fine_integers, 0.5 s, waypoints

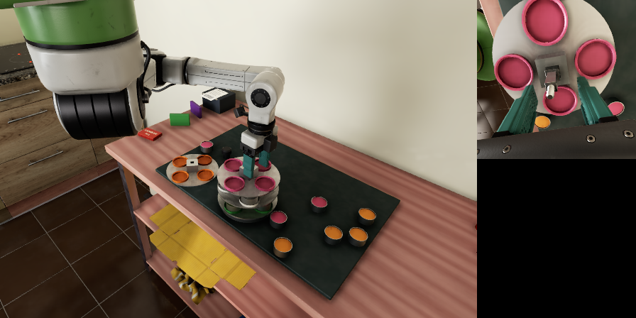R 683 -27 167, -1 3 -100, 100 5 0, 56. Base. Camera 166 -449 684, 58 55 -59, 70 -71 2
68273,-2657,16687,-21471,-22558,-328,5614,0,0,0

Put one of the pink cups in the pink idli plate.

68727,-12848,13519,-19403,-22399,-2171,5614,4,4,5
